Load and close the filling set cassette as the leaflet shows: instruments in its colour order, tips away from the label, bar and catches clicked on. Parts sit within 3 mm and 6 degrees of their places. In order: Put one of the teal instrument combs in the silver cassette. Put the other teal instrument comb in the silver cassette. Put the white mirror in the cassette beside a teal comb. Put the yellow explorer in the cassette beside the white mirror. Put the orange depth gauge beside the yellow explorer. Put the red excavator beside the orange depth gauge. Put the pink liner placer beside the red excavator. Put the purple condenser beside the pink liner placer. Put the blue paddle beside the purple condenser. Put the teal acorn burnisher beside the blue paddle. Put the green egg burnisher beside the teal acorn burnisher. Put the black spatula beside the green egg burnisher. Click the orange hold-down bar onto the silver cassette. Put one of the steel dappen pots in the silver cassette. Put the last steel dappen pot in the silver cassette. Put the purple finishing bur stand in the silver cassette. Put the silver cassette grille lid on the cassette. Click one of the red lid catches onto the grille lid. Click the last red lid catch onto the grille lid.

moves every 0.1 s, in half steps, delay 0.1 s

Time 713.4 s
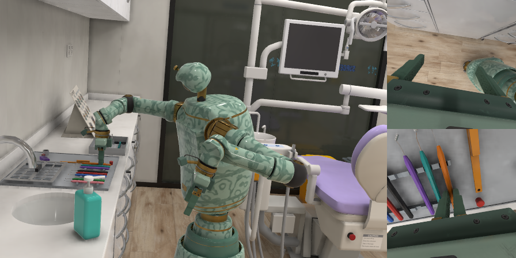C511 R405644716500600500494500600009e424582785 L505632577466594500501500600110e592600589

R501494502
R500462504
R500432512
R502430543
R503452578
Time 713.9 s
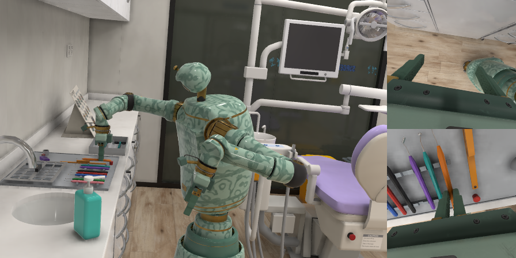C511 R405637717500600500493500600009e425578787 L505632577466594500501500600110e592600589

R503476601
R503490610
R503498610
R503500610502498499500
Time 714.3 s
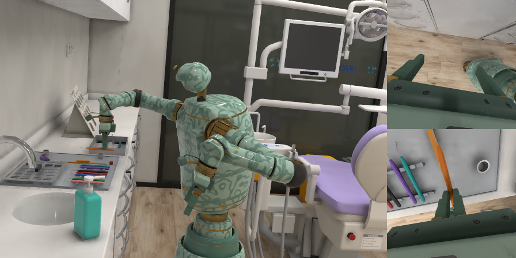C511 R406630736500600499494501600009e434577803 L505632577466594500501500600110e592600589

R503502613
R504502612
R504500612
R503500610
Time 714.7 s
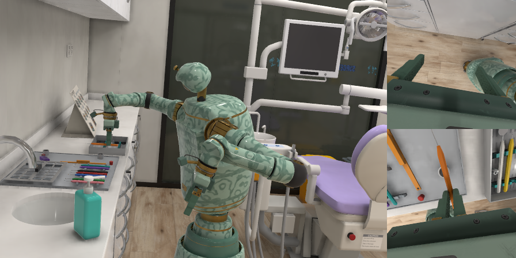C511 R406631759500600500493500600009e449580818 L505632577466594500501500600110e592600589

R503500613
R501502614
R502506611500498500500
R502514604
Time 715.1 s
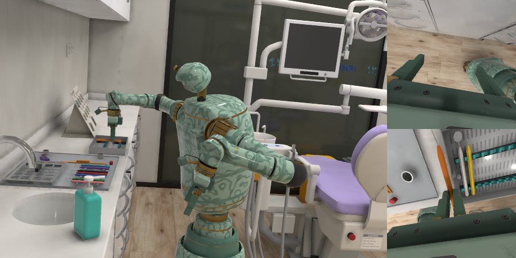C511 R407631783500600500493500600009e464583827 L505632577466594500501500600110e592600589

R502530573
R501542541
R499532514
hold
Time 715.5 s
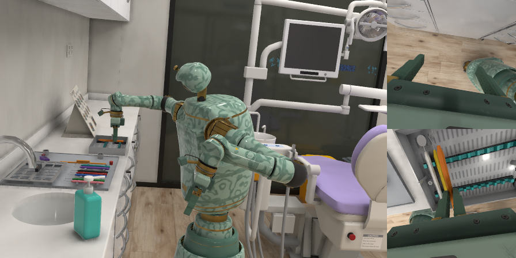C511 R407636799500600500492500600009e472585830 L505632577466594500501500600110e592600589

hold
hold
hold
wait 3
R502516499
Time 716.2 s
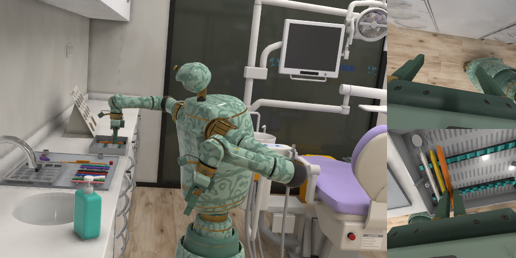C511 R407638799500600500492500600009e472585830 L505632577466594500501500600110e592600589

R502530499501500502500
R502532499
R502520499
R500510500
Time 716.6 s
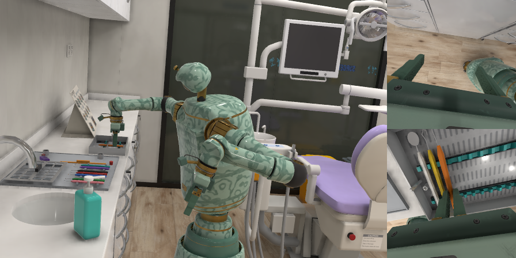C511 R407643799500600500492500600009e472585830 L505632577466594500501500600110e592600589

R500504500500500500510
R500502500500500500504
hold
hold
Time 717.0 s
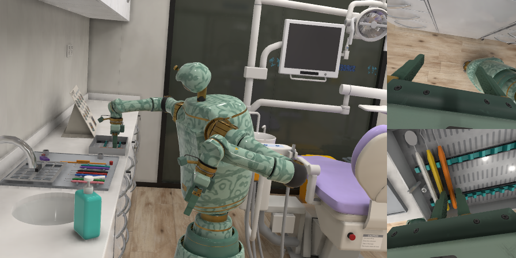C511 R407644799499600500492500600017e472585830 L505632577466594500501500600110e592600589

R500494500
R501464497
R501434490
R501430460
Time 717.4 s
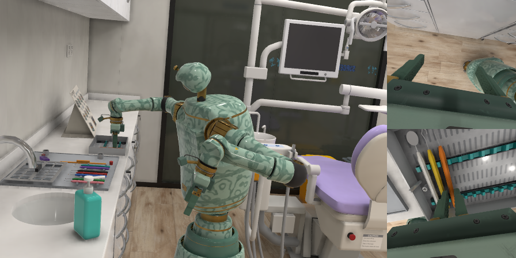C511 R407642799499600500492500600013e472585830 L505632577466594500501500600110e592600589

R500450426
R499474402
R502492394e438488474
R502498391e432484469
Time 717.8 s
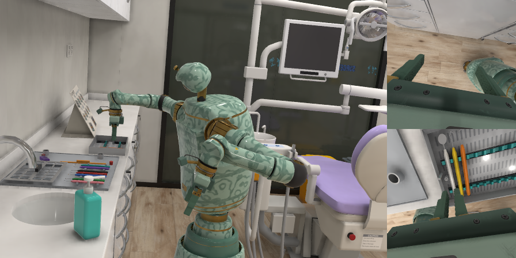C511 R407631785499600500492499600013e466583828 L505632577466594500501500600110e592600589

R502500391499502498506
R501500390
R502500391
R502498391
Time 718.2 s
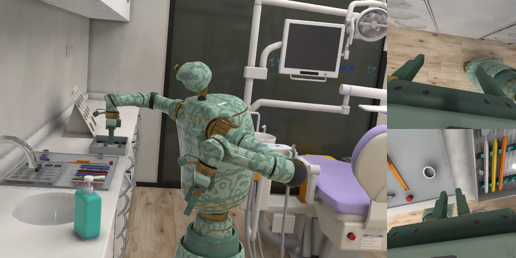C511 R407631762500600501493499600019e451580819 L505632577466594500501500600110e592600589

R502500391
R501500392
R501500392
R501500392
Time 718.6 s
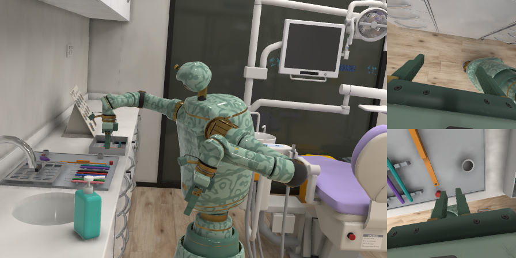C511 R407631739500600501493499600019e436578805 L505632577466594500501500600110e592599589

R501500392
R501498390
R501498392
R501498392
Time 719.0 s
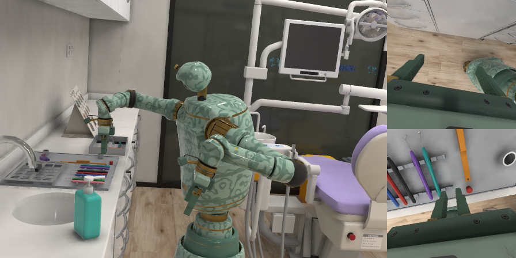C511 R408631716501600501493499600019e425576786 L505632577466594500501500600110e592599589

R501500392
R498500389
R500502395
R501516420498502501500
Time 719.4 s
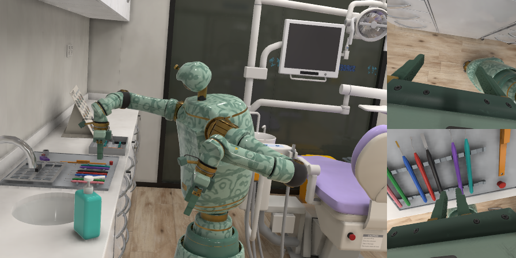C511 R408631693501600501493499600019e419574764 L505632577466594500501500600110e592599589

R500530449
R498526478
R499510494
hold
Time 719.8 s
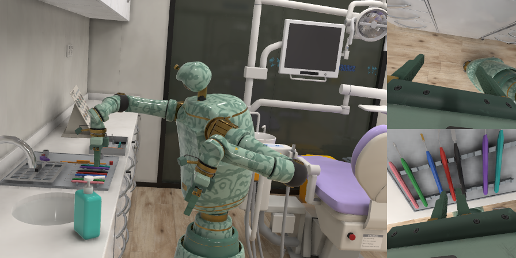C511 R408635681501600501494500600019e419577752 L505632577466594500501500600110e592600589

hold
hold
hold
R499500503
hold
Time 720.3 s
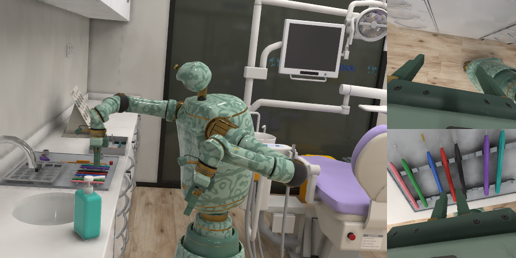C511 R408636681500600500494500600019e419577752 L505632577466594500501500600110e592600589

hold
hold
R503518501
R503536501
R503540501
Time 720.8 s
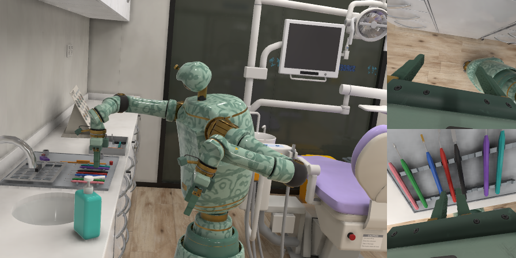C511 R408637681500600500494500600019e419578753 L505632577466594500501500600110e592600589

R500532500
R500518500
R501508502
hold
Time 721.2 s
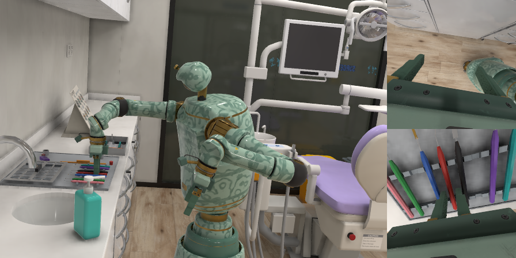C511 R408644681501600500494500600019e418582752 L505632577466594500501500600110e592600589

hold
hold
R502498499500500500481
hold
R500498500
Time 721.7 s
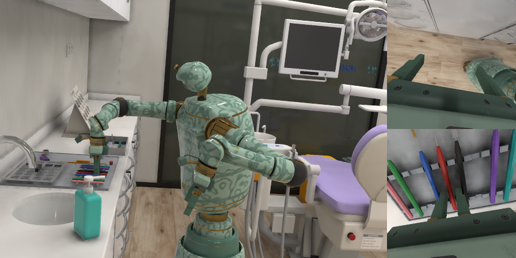C511 R408644681500600500494500600014e418582752 L505632577466594500501500600110e592600589

hold
R499478503
R500442507
R501428529
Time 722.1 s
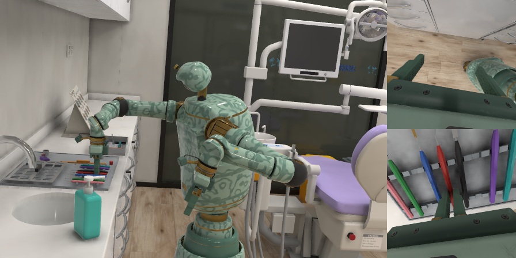C511 R408643681500600500494500600009e418581752 L505632577466594500501500600110e592600589

R501440564
R499464596
R498486613
R500498617
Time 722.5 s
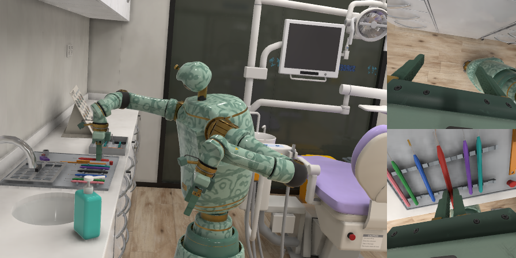C511 R408631693500600499494501600009e419573765 L505632577466594500501500600110e592600589

R500500617502498499500
R499500615
R499500615
R500502617
